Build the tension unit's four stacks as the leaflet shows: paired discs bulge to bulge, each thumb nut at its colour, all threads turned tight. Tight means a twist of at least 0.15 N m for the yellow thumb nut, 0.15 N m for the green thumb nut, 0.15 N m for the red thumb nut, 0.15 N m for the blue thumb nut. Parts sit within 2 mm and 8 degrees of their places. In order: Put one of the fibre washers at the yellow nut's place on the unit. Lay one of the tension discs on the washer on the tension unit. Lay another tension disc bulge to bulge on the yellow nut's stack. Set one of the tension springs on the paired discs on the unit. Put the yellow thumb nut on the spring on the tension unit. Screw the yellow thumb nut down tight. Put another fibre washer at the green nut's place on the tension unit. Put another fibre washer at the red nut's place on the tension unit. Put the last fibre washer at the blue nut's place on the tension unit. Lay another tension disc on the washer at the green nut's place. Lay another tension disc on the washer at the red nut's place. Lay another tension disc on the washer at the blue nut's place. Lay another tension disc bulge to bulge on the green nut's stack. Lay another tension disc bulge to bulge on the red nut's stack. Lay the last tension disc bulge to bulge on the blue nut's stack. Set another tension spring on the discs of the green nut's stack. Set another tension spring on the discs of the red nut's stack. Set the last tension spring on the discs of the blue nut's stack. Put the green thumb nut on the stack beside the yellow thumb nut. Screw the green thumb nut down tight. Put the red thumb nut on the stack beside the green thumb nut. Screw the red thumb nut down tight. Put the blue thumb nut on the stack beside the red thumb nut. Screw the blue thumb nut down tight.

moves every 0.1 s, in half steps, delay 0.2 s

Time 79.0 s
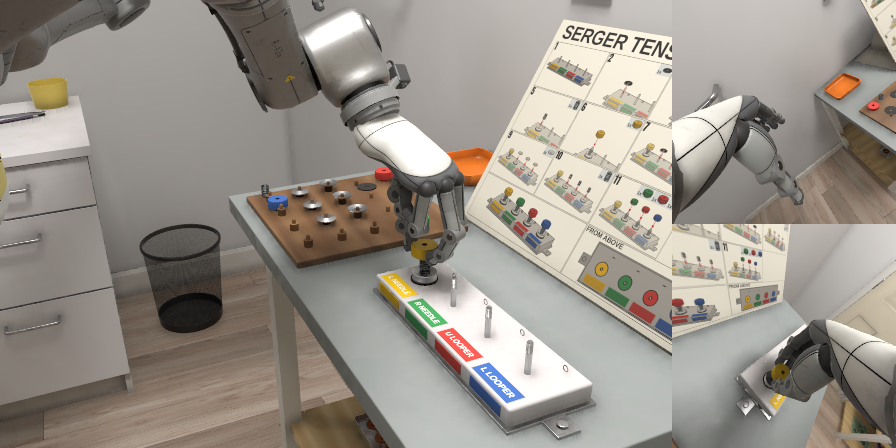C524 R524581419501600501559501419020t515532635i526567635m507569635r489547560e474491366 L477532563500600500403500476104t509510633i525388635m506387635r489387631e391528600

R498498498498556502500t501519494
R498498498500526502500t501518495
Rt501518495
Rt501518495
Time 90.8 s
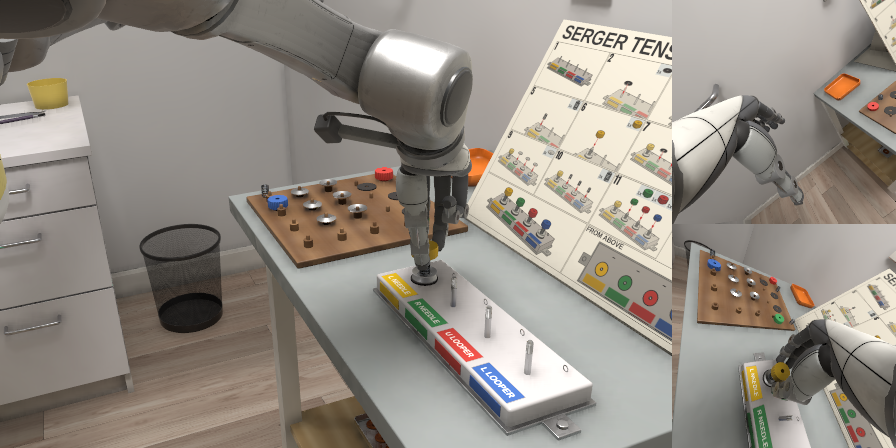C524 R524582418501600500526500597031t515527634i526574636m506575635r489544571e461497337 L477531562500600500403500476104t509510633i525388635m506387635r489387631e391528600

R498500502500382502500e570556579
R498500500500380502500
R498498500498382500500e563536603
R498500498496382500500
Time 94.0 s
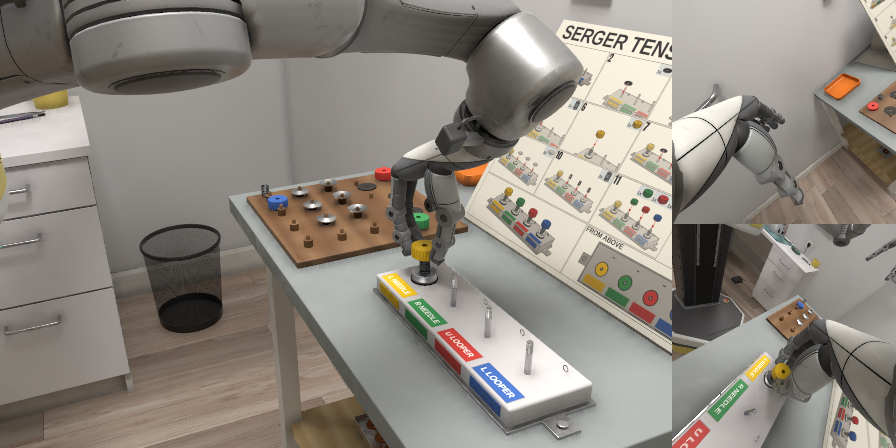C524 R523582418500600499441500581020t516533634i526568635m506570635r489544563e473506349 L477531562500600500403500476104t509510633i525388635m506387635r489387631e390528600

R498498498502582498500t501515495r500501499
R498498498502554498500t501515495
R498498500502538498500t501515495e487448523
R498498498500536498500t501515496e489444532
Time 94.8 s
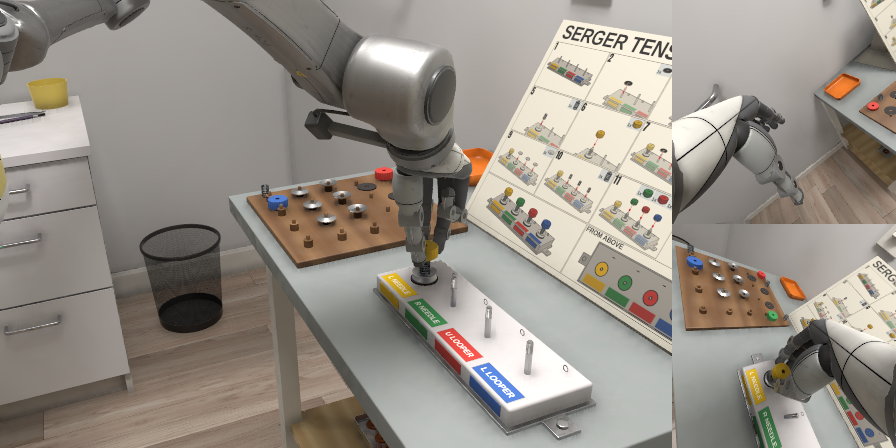C524 R523582418500600500544500590020t516533634i526568635m506570635r489546560e459482346 L477531562500600500403500476104t509510633i525388635m506387635r489387631e391528600

R496500500500526500500t501515495
R496500498502526498500t501516495
R498498498502526500500t501516495
R498498498500526500500t500515496
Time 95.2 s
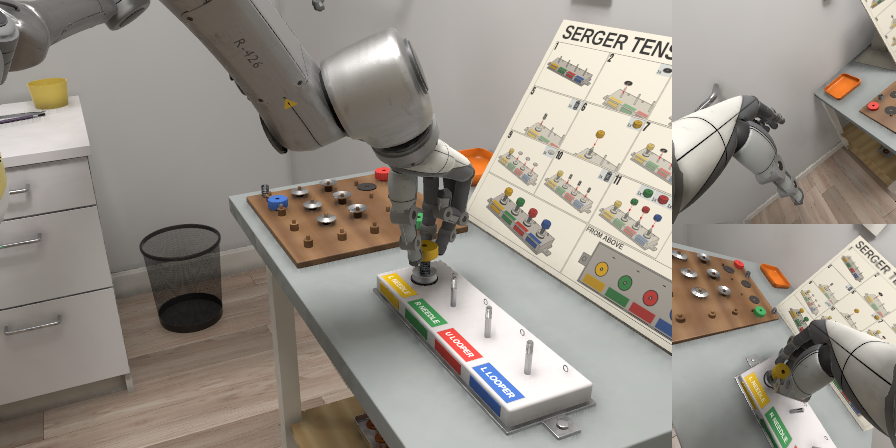C524 R523582419500600500564501577020t516532634i526568635m506569635r489546560e457481346 L477532562500600500403500476104t509510633i525388635m506387635r489387631e391528600

R498498498500526500500t500515495e505538478
R498498498500526498500t500515495
R498498498502526500500t500513496m500494498e507532486
R498498498500536500500t500512497i499492498
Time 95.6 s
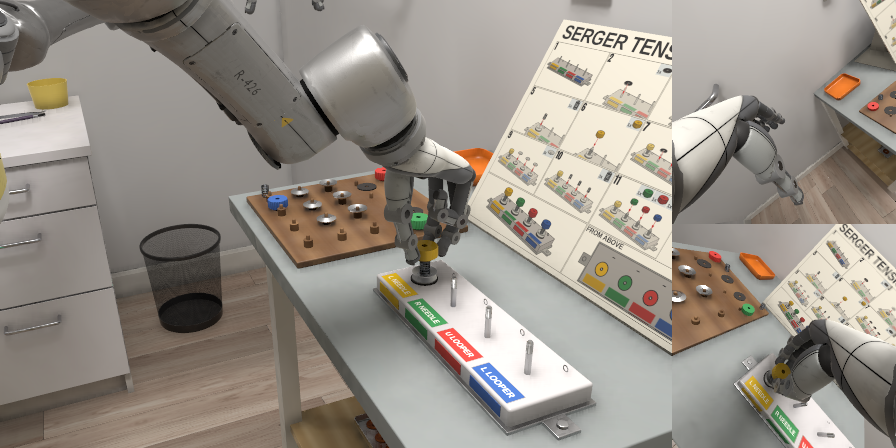C524 R523582419500600500577500564020t516533634i526568635m506570635r489546560e457489339 L477532562500600500403500476104t509510633i525388635m506387635r489387631e390528600

R498498498500568500500t500513496i499491498
R498498500500598500500t500514496m500493498
R500498500500614500500t500515496i498490497e549494572
R500498500500618500500t500515496
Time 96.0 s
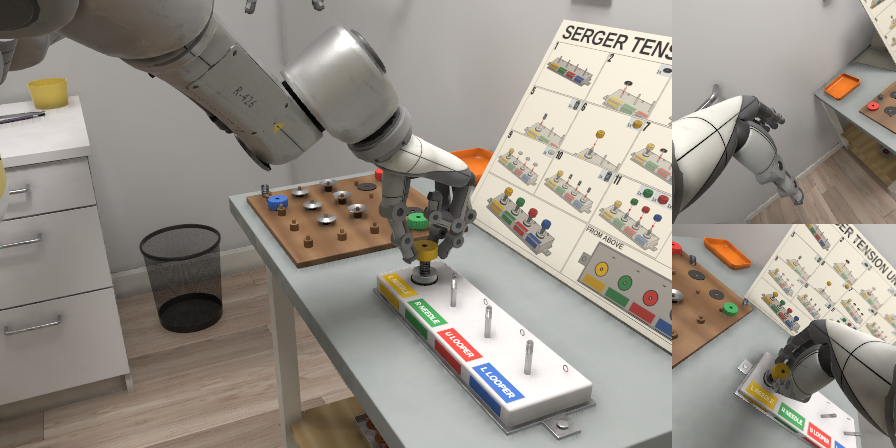C524 R523582419500600500592500538020t516533634i527568636m506570635r489546560e459494337 L477531562500600500403500476104t509510633i525388635m506387635r489387631e390528600

R500498500498618500500t500516495e555476614
R498498500498618500500t500516495i498492497
R500498500498618500500t500517495e543486618
R500498498498618502500t500517495
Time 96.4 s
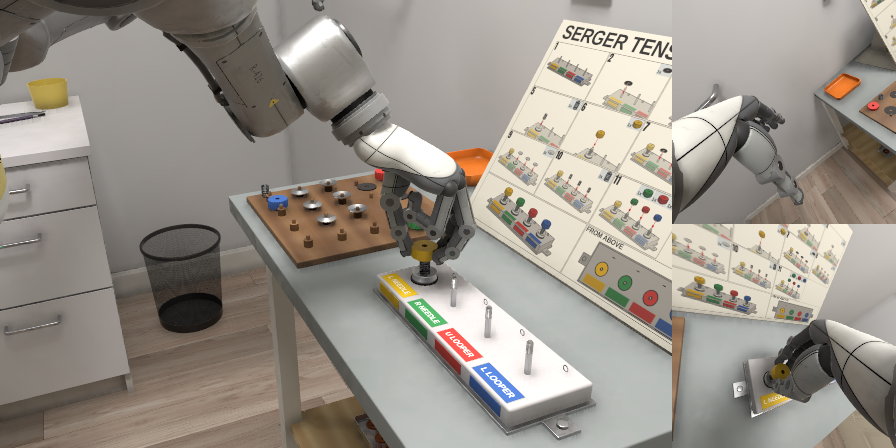C524 R523582419500600502591501459020t516532634i526567635m507569635r489546560e469492353 L477531562500600500403500476104t509510633i525388635m506387635r489387631e391528600

R500498498498618502500t501517495
R498498498498608502500t501517495e526510585
R498498500498576502500t501517495i498493498
R498498500500540502500t501517495
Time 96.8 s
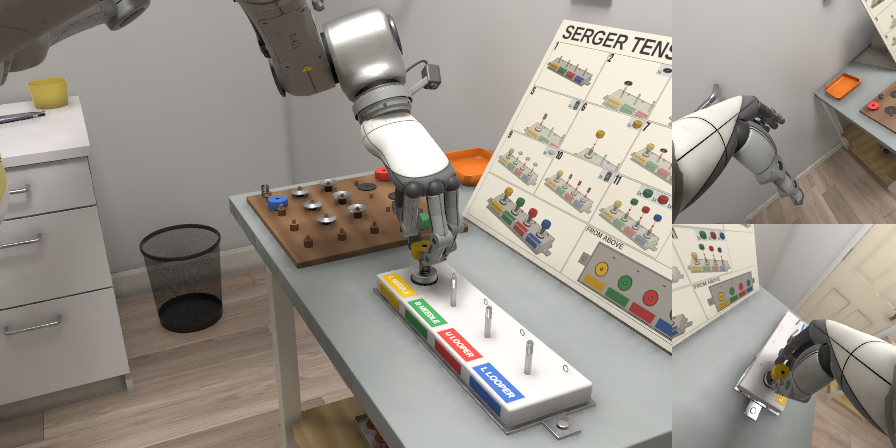C524 R523582419501600501531501405020t515532634i526567635m506569635r489546560e476492373 L477532563500600500403500476104t509510633i525388635m506387635r489387631e391528600

R498498498t500516495i498492498
R498498498500504500500t500512497i499493498m500495498
R498498498t500511497i499494498m500496498
Rt500511497
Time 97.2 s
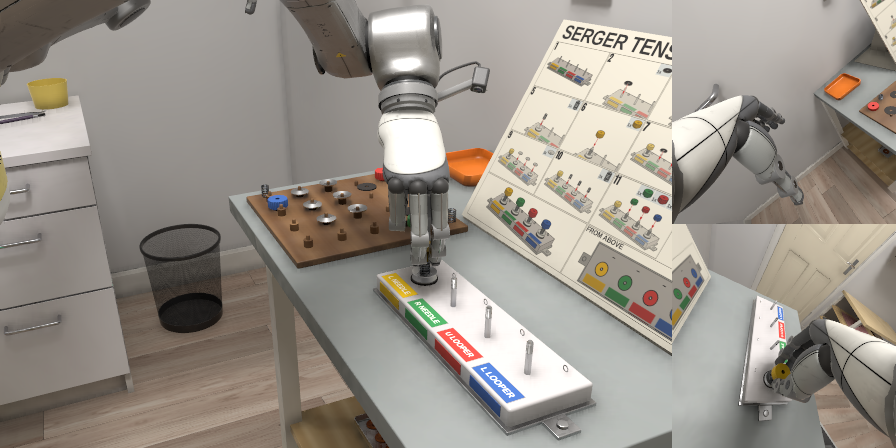C524 R523582419500600500496500400020t516532634i526568635m506569635r489546560e478492380 L477532562500600500403500476104t509510633i525388635m506387635r489387631e390528600

Rt500507498i499496499m500497499
R498498498500496500500t500502500i500499500m500499500
R498498498500486500500t500499500i500501500m500500501
R498498498502472500500m500501500
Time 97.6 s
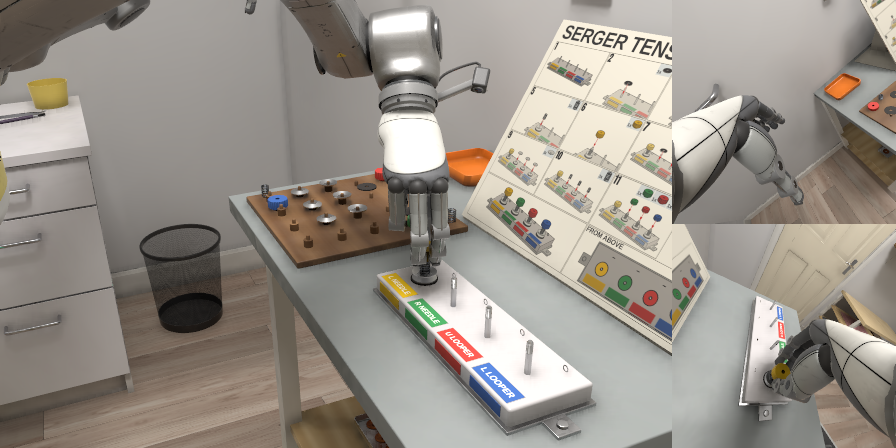C524 R523582419500600500495500400020t516532634i526568635m506570635r489546560e478492380 L477532563500600500403500476104t509510633i525388635m506387635r489387631e390528600

R498498498502450500500t500499500i500501500
R498498498500420500500t500499500m500501500
R498498496500396498500t499497500i500503500m500504500e479492431
R498500496502384498500t499497500m500503500
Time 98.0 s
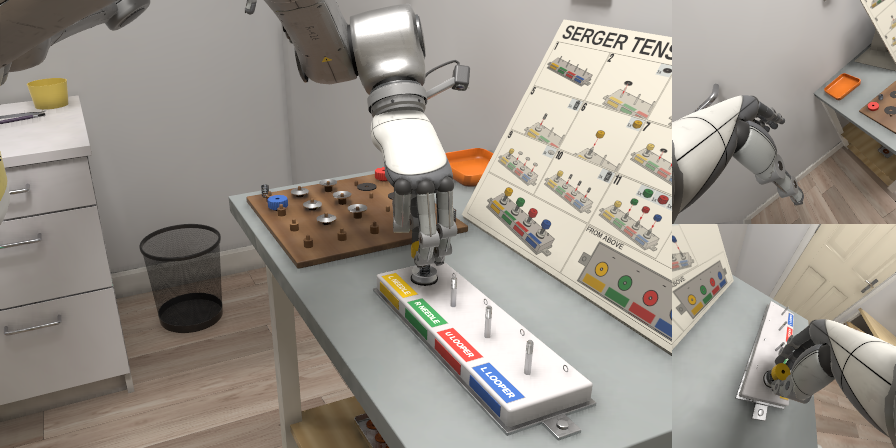C524 R523582419500600500522500402024t515530634i527570636m506571635r489546560e477492377 L477532563500600500403500476104t509510633i525388635m506387635r489387631e390528600

R496500496502382500500
R496500496502382500500i499502500r500498505e459518392
R498498498502382500500r500497507
R498498498502382498500r500498508e450522400
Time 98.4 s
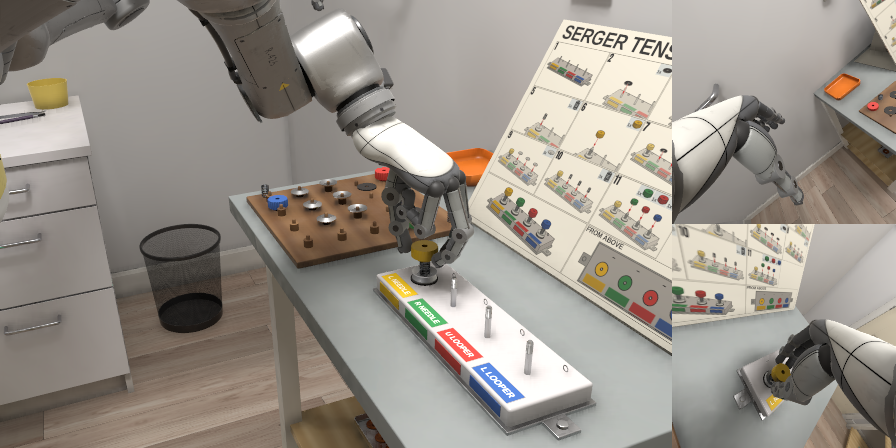C524 R523582419499600500585500448030t515527634i526572636m506574635r489546560e472491360 L477531562500600500403500476104t509510633i525388635m506387635r489387631e390528600

R498500496502382498500r500499506
R496500494502384500500r500500504
R498498494502392502500e469490467
R500496498504416500500e484468503
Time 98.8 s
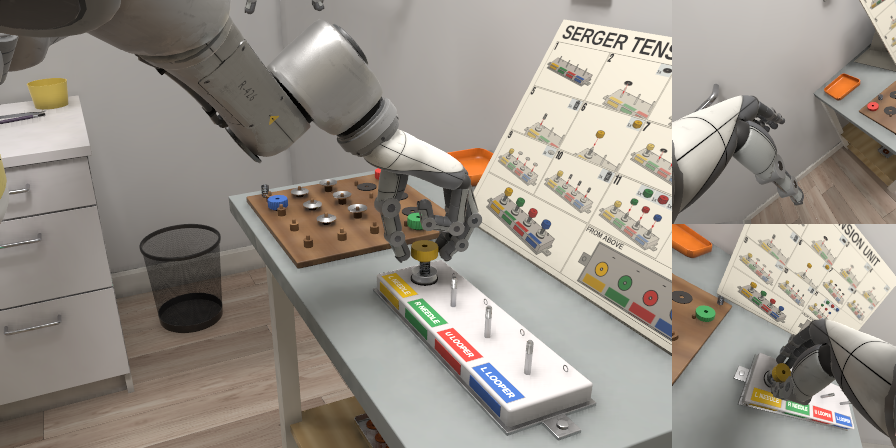C524 R523582419500600499596501528031t515527634i526574636m506574635r489543570e462495340 L477531562500600500403500476104t509510633i525388635m506387635r489387631e390528600

R502494500504438500500
R502496498502452500500
R502496498502454498500e507476530
R502498498500452498500
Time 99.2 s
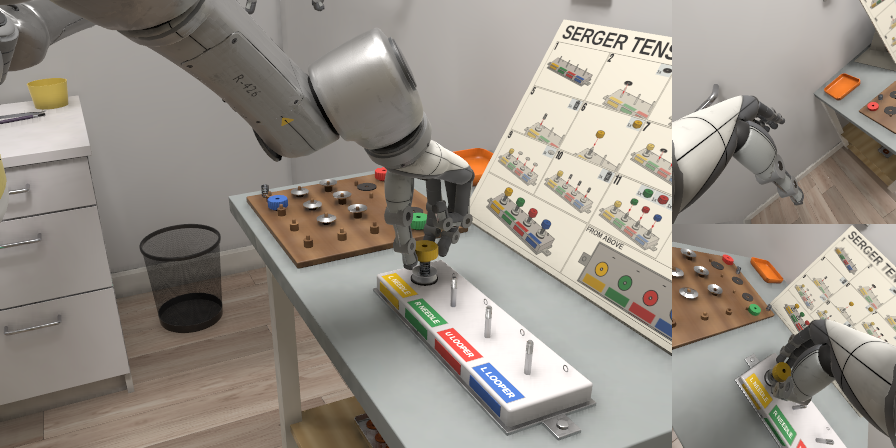C524 R523582418499600500566501575031t515527634i526574636m506574635r489543571e457490338 L477531562500600500403500476104t509510633i525388635m506387635r489387631e390528600

R498500498500444500500
R496500498500434502500
R496500498500428502500
R496498500500412500500e547568520
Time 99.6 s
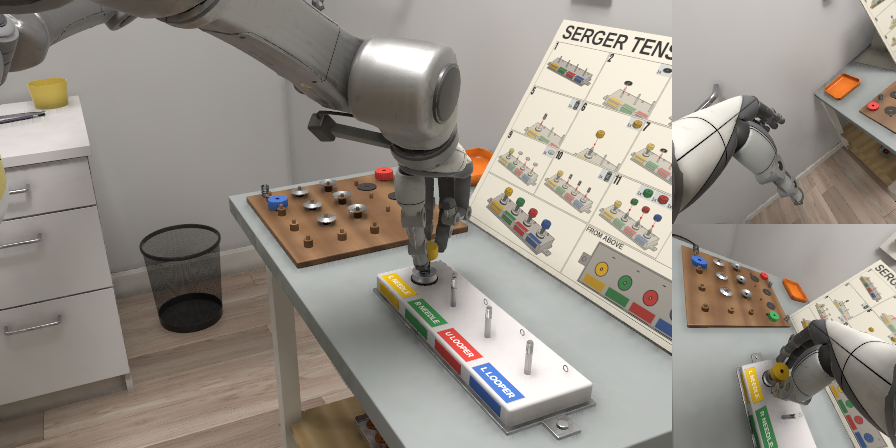C524 R524582418501600500541500591031t515527634i526574636m506574635r489543571e459492339 L477531562500600500403500476104t509510633i525388635m506387635r489387631e391528600

R496498500500394500500
R498498502500384502500e567558571
R498500500498382502500
R498500500498382500500e565538601
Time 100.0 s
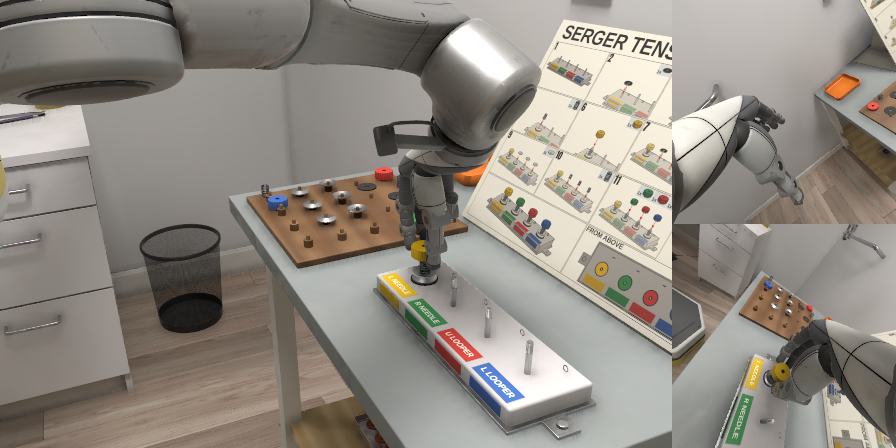C524 R523582418501600501471500596031t515527634i526574636m506574635r489543571e467506341 L477531562500600500403500476104t509510633i525388635m506387635r489387631e390528600

R498500498496382500500
R498498500496382500500e549520610
R498500500496380500500e537510602
R500498500496380498500
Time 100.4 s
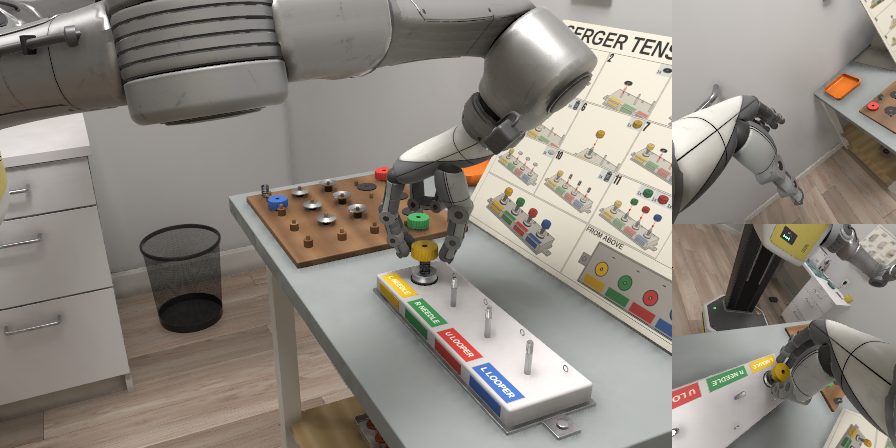C524 R524582418501600502410500544031t515527634i526574636m506574635r489543571e479514357 L477531562500600500403500476104t509510633i525388635m506387635r489387631e390528600

R500498498496384498500e517492573
R498498496494418498500e506476554
R498496496494462498500
hold
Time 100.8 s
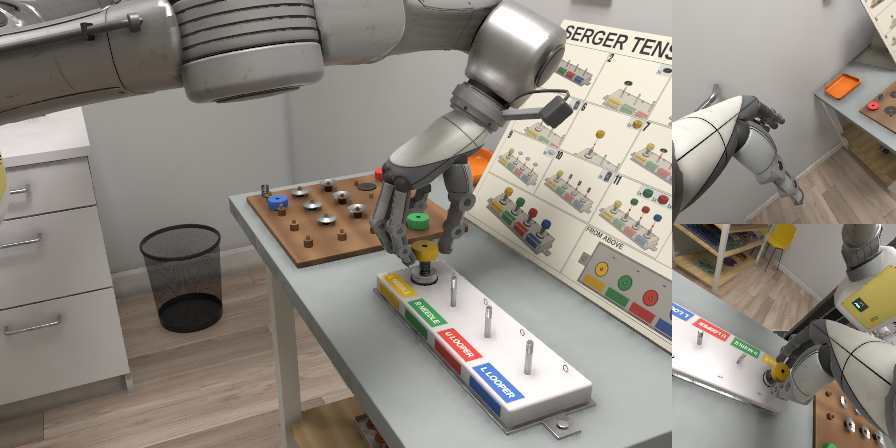C524 R524582419500600503406501465031t515527634i526574636m506574635r489543571e484514373 L477532562500600500403500476104t509510633i525388635m506387635r489387631e390528600

hold
R500500496
hold
Rt500501500i500498500m500499500
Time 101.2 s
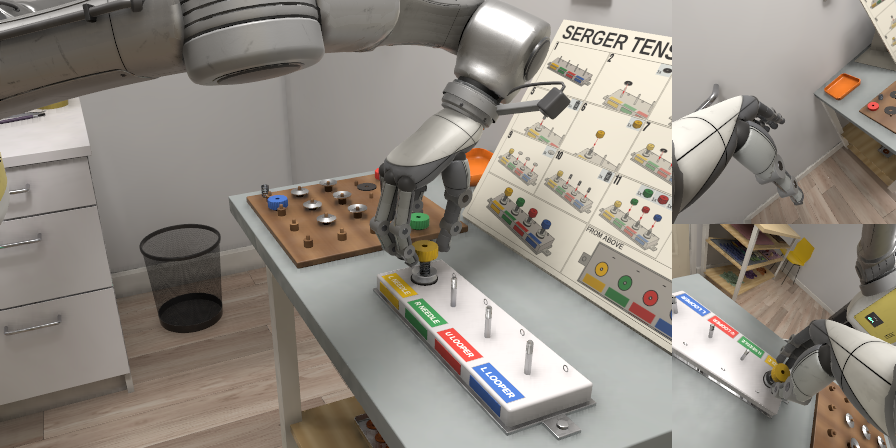C524 R524582419500600500410500457031t515527634i526574636m506574635r489543571e484511376 L477531562500600500403500476104t509510633i525388635m506387635r489387631e390528600

Rt501505500i500495500m500495500
R498500498500502500500i500494500
R498500498500504500500t501505500i500494500m500495500e502500510
R498498498500506500500t500499500i500499500m500495500
R498498498500512500500t500503499i500497499m500499499
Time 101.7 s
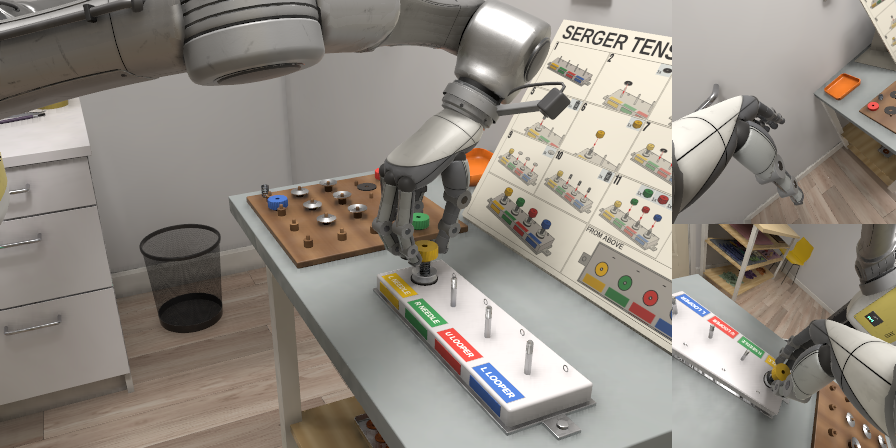C524 R524582419500600500409500458023t515530634i526569636m506570636r489543571e484511376 L477531562500600500403500476104t509510633i525388635m506387635r489387631e390528600

R500500498502524500500t501510497i499494498m500496498r500500499
R500500498502556500500t502517496i499492498m500494497r500500497
R498498496500590500500t502518495i498491497m500492497e493500468
R498498496500612500500t501517495i498490497r500500497
